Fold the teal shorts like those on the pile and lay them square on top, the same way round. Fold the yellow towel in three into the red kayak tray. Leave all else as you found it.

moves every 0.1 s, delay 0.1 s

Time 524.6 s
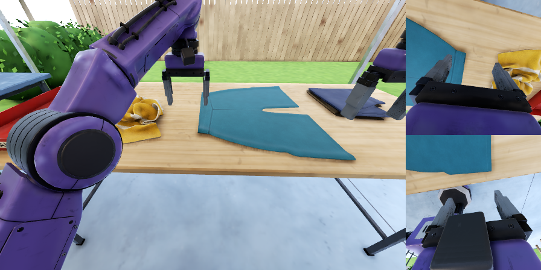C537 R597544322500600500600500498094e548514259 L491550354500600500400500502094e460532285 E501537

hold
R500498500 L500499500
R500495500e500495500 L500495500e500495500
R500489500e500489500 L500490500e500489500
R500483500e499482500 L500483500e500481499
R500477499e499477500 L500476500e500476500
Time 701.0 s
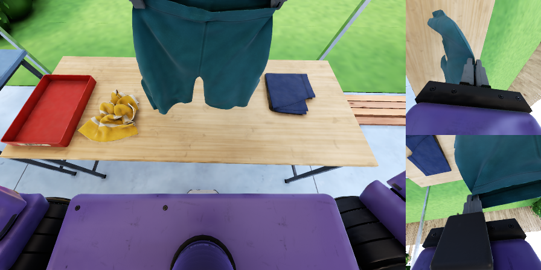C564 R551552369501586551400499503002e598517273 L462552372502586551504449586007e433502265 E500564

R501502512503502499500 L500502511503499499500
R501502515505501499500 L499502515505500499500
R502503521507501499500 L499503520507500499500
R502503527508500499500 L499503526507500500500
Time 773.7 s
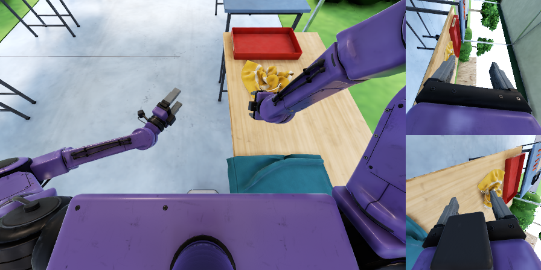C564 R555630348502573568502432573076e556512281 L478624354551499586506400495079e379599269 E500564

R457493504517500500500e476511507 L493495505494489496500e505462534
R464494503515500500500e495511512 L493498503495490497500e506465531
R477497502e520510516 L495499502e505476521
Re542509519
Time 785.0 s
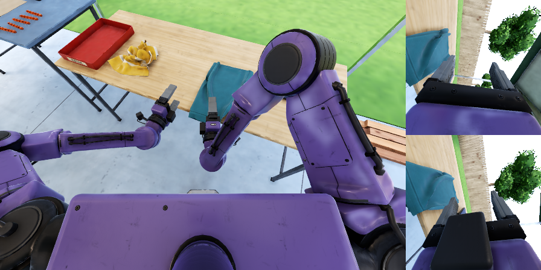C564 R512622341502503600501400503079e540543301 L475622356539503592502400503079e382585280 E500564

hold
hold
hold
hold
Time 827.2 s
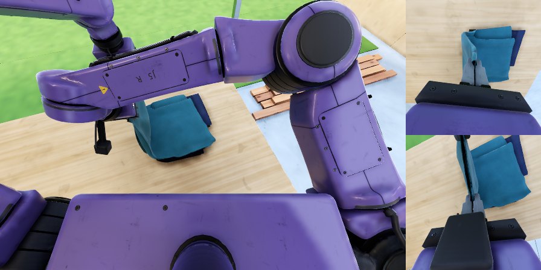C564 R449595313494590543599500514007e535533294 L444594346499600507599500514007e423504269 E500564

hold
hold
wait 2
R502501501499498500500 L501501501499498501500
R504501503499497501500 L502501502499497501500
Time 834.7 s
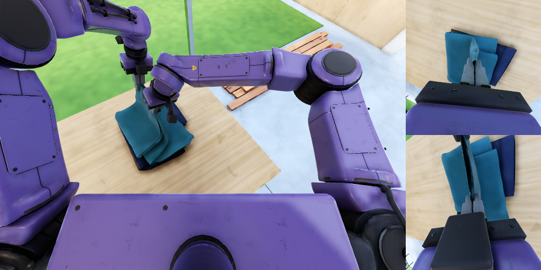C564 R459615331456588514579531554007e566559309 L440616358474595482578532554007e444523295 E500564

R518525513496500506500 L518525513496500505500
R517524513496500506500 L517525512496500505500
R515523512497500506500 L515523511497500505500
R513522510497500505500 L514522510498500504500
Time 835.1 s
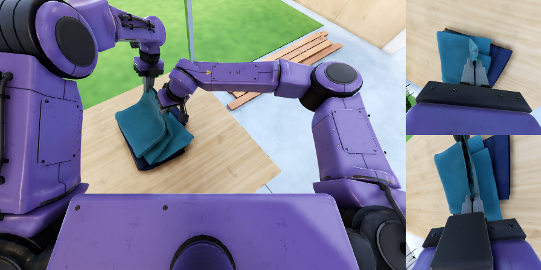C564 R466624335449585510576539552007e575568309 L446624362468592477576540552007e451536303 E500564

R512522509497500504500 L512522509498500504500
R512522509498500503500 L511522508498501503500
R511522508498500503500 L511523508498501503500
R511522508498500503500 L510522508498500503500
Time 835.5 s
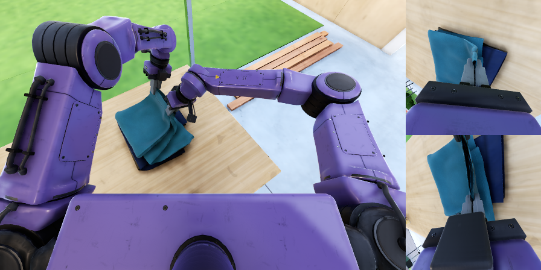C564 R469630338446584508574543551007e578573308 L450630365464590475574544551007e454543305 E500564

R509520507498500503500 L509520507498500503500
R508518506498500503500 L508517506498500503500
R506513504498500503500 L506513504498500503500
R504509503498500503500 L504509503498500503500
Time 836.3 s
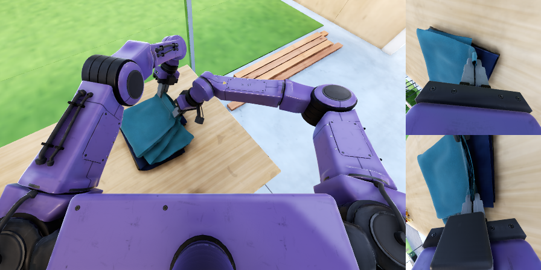C564 R473638341441581505572549549007e582580306 L454639368459587471571550549007e457559309 E500564

hold
hold
R501501500 L501502499
R502502499 L502503499500500501500
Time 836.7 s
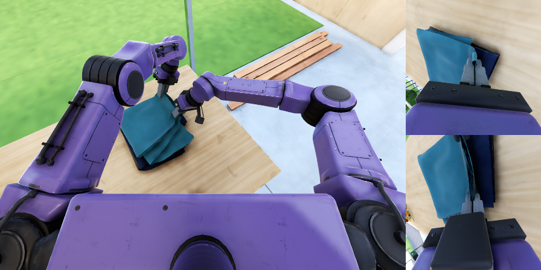C564 R473639341441580505571550549007e582580306 L454639368459587472571550549007e457559309 E500564

R502503499 L502505499
R503504499500500500509 L503505499500500501509
hold
R502502500500500500516 L502502500500500500516
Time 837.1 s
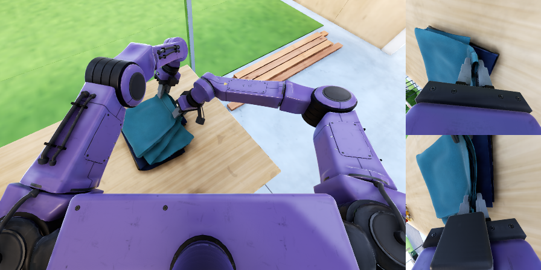C564 R474640341441580505571550549016e582580306 L455641368458586472571550549016e457560309 E500564

R502501500 L502500501
R502500501 L503500501
R504500502501500499500 L504500503501500498500
R506500504502500497500 L506500504503500497500
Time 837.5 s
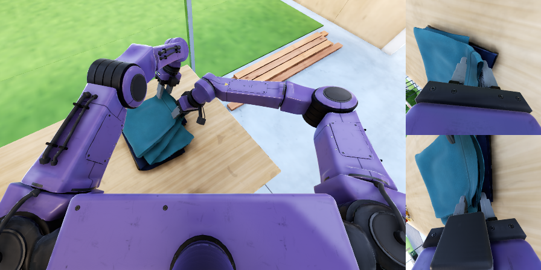C564 R475640341441580505571550549033e583581306 L456641368459586472571550549032e458561309 E500564

R509500506503500495500 L509500506504500495500
R511500507504500495503 L511500507504500495503
R513499509504500495500 L513500509504500495500
R514500509504500495500 L514499510504500495500
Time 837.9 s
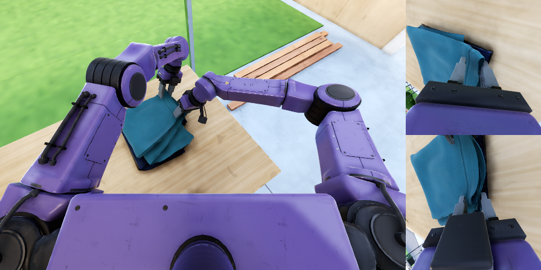C564 R477640343444583507573545551036e583579306 L458641370463589475573545551035e458560309 E500564

R514499510504500495500 L515500510504500495500
R513500509504500494500 L514500509504500494500
R511500507504500494500 L511500507504500494500
R509500505503500495500 L508500506503500495500
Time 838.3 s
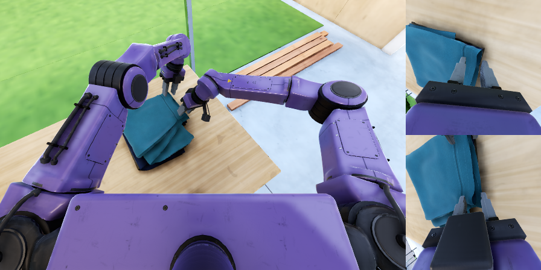C564 R482640346449585511576539552036e584576306 L463641373468592478576539552035e458561309 E500564

R505499503502500496500 L505499504502500496500
hold
R501500501501500499500 L501500501501500499500
L500500500
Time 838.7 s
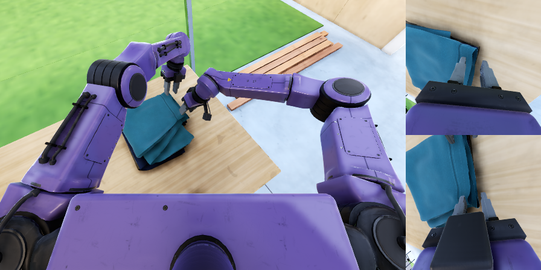C564 R483640347452587512577535553036e584574306 L464641374472594480577535553035e458561309 E500564

hold
hold
hold
R500493498501500498503 L500493499501500498503
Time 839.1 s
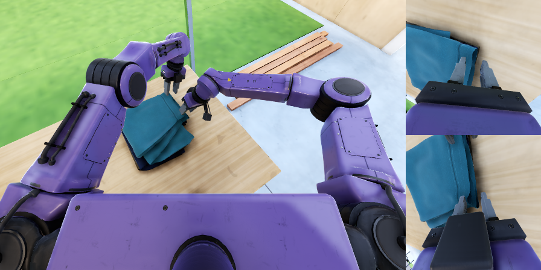C564 R483640347452587513577534553036e584574306 L464641374472594481577534553035e458560309 E500564

R500486497502500497500 L501485497502500497504
R500474494503500495500 L501473495503500495500
R500466491504500495500 L502465492504500495500
R501462490504500495500 L502462490504501495500
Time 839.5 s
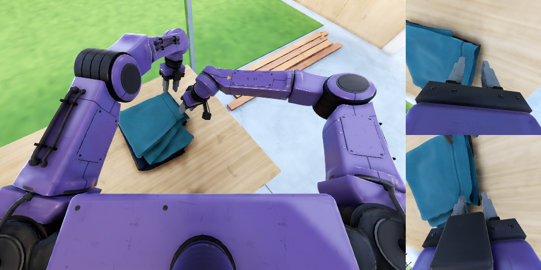C564 R484635346455588515578531554039e584571306 L465636373475595483578531554039e457554308 E500564

R503464490503501495503e503477498 L503463488503500495500
R506470490500507495500 L502469487503498496503
R508476491497514496500 L501475486502495496500
R511481491495520497500 L500480485502493497500
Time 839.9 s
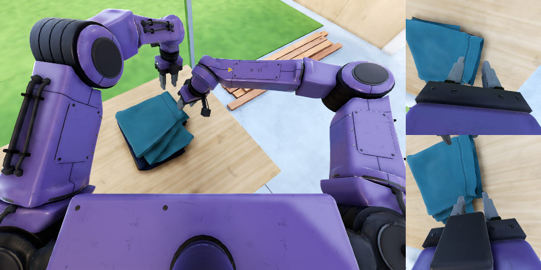C564 R484625343461590518582525552042e585563306 L465625370480597487579524556042e455540304 E500564

R514483491494523498500 L499482483502492498500
R517484491493524499500 L498483480502492498500
R520484490493524499503 L498484478502492498500e499471480
R522484489493525499500 L497484476502492498503
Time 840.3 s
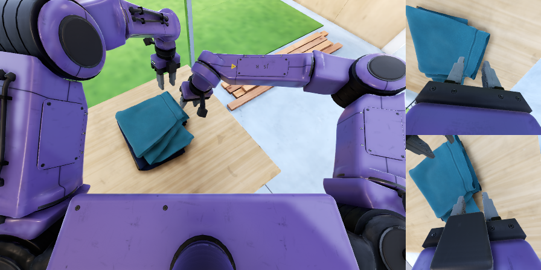C564 R489619340467592521592526529042e586559305 L465620364483598488575521563042e453531299 E500564

R524485489493525498500 L496485475503492498500
R526486488493524498500 L496485473503492498500
R528487489493524498500 L495486472502492498500
R529487488493524498500 L495486471502492498500
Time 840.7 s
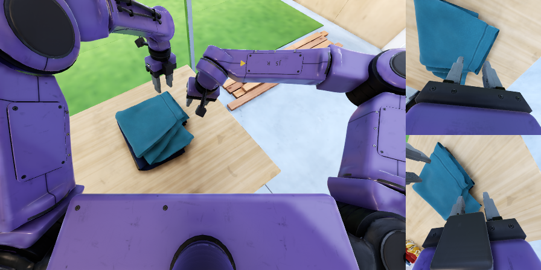C564 R496614336474594522597526502045e590554302 L464615356487599490570517569045e453521292 E500564

R530488488493524498503 L495487470502492498500
R531488488493524498500 L495487470502492498503
R531489488493524498500 L495488470502492498500
R531489489493524498500 L495488471502493498500
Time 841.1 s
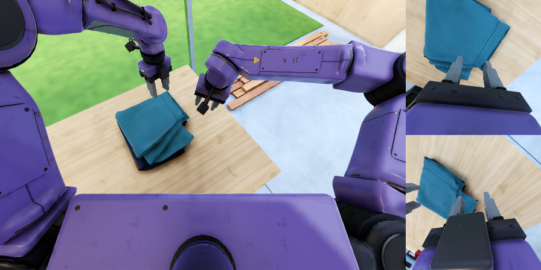C564 R506611333481596521594524475048e596551299 L462611347490599491564513576048e451513284 E500564

R530490489493524498500 L495489471502492498500
R530490490493524498500 L495490472502492498500
R530491489493524498503e516498489 L494491472502492498503e498484472
R529492489493524498500 L494491473502492498500
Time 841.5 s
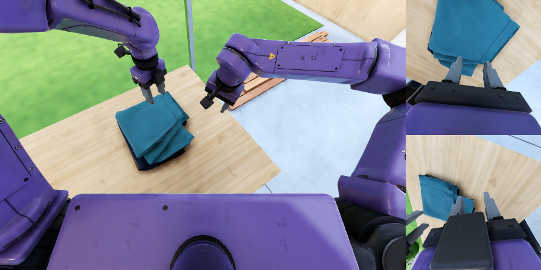C564 R516607329489598517583519447050e603549294 L460607337493600493557509582051e448506273 E500564

R527492490493524498500 L494492475502492498500
R525493491493524498500 L495492477502492498500
R524493492493524498500 L496494478502492498500
R521495492493524498500 L496494480502493498500
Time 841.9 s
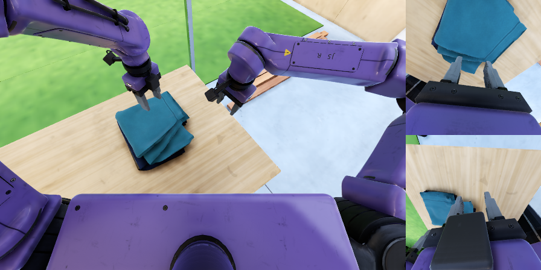C564 R523605326493599513568514428051e606549292 L458605331496600495550506586051e448503267 E500564

R520495492493524498504 L496495482502493498503
R517496493493524498500 L497496485502492499500e477494486
R514497494493524498500 L497497488502492498500e459497493
R510498496493524498500 L499498492502492498500e453499497
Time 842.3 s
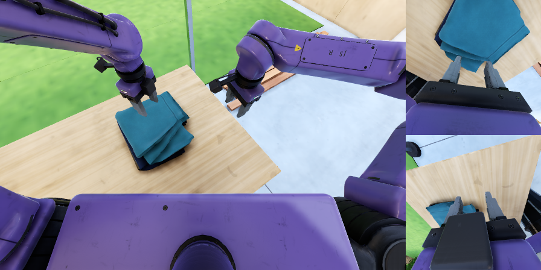C564 R530603323497600507547507412055e609548289 L457604325498600498543503590054e445500260 E500564

R506499497494523498500 L499498496503493498500e460501499
R503499498495517498500 L500499498502495499500e475502499
R502500498497510499500
hold
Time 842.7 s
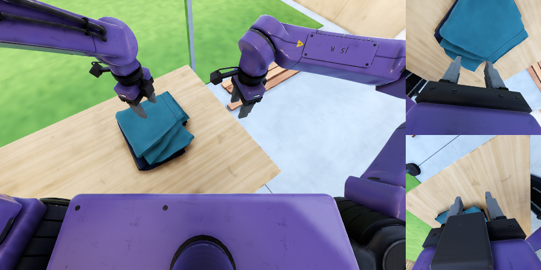C564 R532603322500600501526500403055e609548289 L457603324500600500537500593054e433500259 E500564

hold
hold
hold
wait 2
B497500495
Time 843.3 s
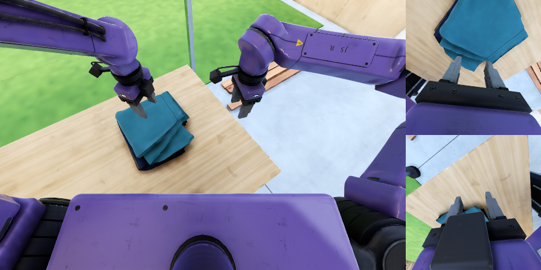C564 R532603322500600500524500403055e609548289 L457603324500600500536500593054e432500259 E500564

B491500486
B484500475
B478501464
R502498497 B472501454
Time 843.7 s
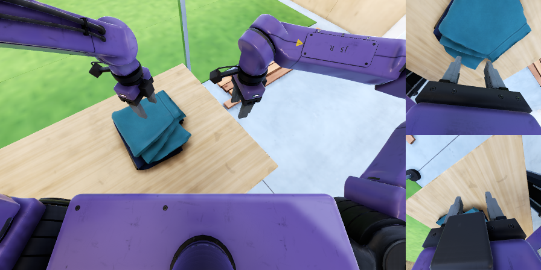C564 R532603322500600500524499403055e608548290 L457603323500600500536500593054e431500259 E500564

B466502446
B460502439
L501499499 B456503431
B452503425
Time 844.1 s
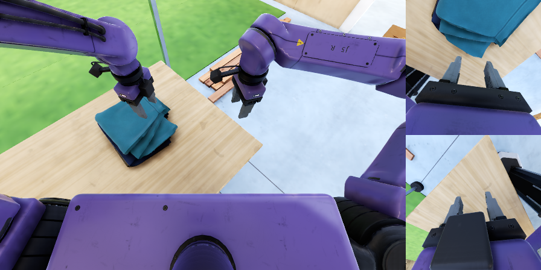C564 R532603322500600500524500403055e609548288 L457603323500600500536500593054e431500259 E500564

R501500498 B449504420
B447504417
R500500499 B445504414
B445504414
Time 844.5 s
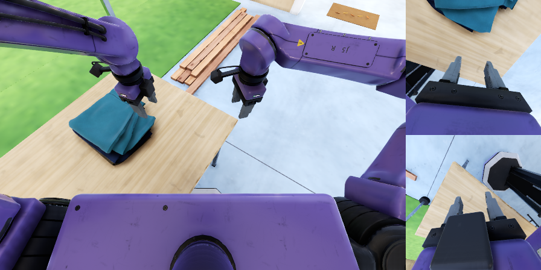C564 R532603322500600500524500403055e607548294 L457603324500600500536500593054e430500260 E500564

B445505413
B446505415
B447504419
B450504425
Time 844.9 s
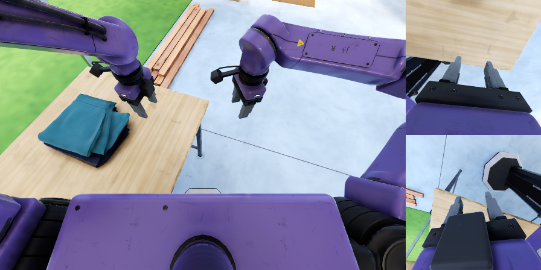C564 R532603322500600500524500403055e609548289 L457603324499600500536500593054e431500260 E500564

B454503428
B458503434
L499501501 B463503443
B468502450
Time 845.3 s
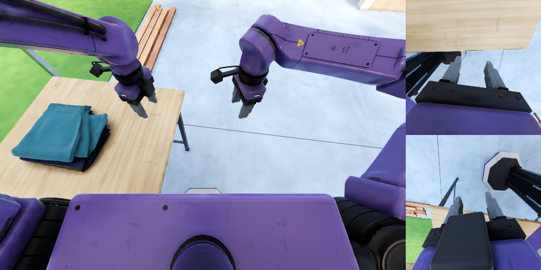C564 R532603322500600500524500403055e607548293 L457603324500600500536500593054e431500260 E500564

R499500501 B474502462
L498501501 B480501471
B487501480
R498501502 L498501501 B494501490
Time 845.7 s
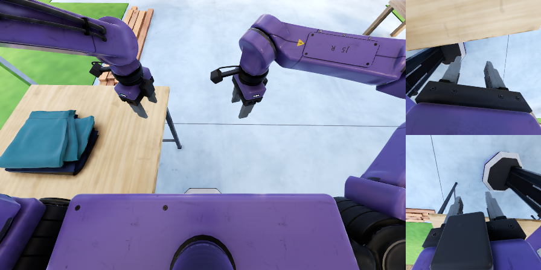C564 R532603322500600500524500403055e608548290 L457603324500600500536500593054e431500260 E500564

B496501496
B491501499
B483501499
B474501500
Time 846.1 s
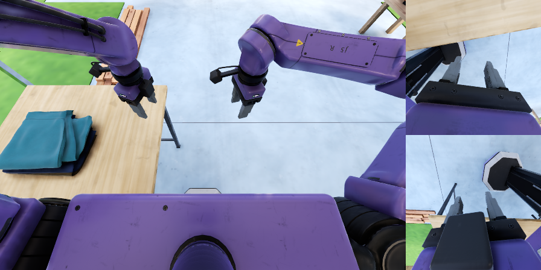C564 R532603322500600499524499403055e609548288 L457603323500600500536500593054e432500259 E500564

B466501502
B458500505
B451500506
B445500505
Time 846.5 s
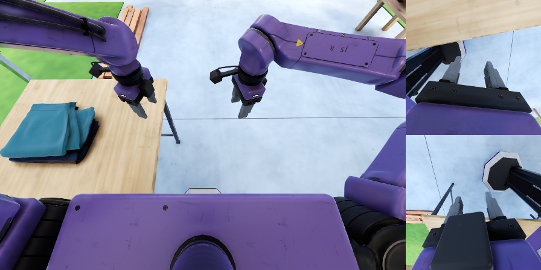C564 R532603322500600500524500403055e609548291 L457603323500600500536500593054e431500262 E500564

B440500503
B435500504
B430499504
B427499504
